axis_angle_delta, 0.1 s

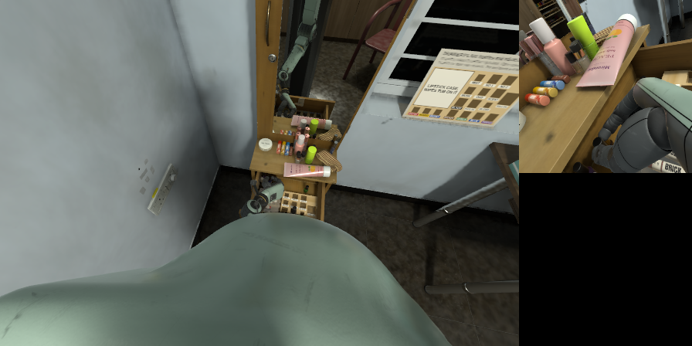R 602 89 95, 77 35 -53, 33 -93 -14, 1, tips 20 42 148, 22 71 150, 8 54 76, -14 52 67. Base. Camera 96 17 1005, 50 13 -86, 25 -97 0

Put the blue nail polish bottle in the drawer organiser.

position: -2.0 0.0 4.4; rotation: -0.29 0.56 -0.77 4.9; gripper: 0.0; thumb: 0.1 1.1 -0.3; index: 0.1 -1.1 -0.3; middle: 0.0 0.0 0.0; ring: 0.0 -0.1 0.0
base: 0.0 0.0 0.0
